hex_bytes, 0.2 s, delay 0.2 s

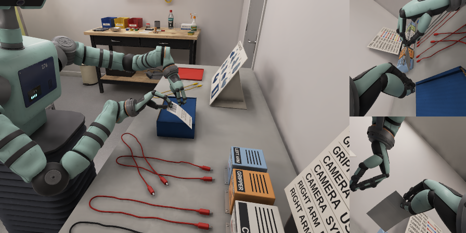R -16 348 673, 94 34 -9, 34 -94 -3, 0, tips 14 35 103, 19 43 105, 3 43 105. L 28 388 775, 25 97 -4, -42 15 89, 0, tips 11 -34 104, 19 -40 105, 4 -42 105. Base. Camera 532, 0 50 86, 100 -1 0

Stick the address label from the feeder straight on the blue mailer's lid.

8018017F9800800800FFF8008008008008008008008008008048037FB800800800FFF8008008008008008008008008007DBA37804
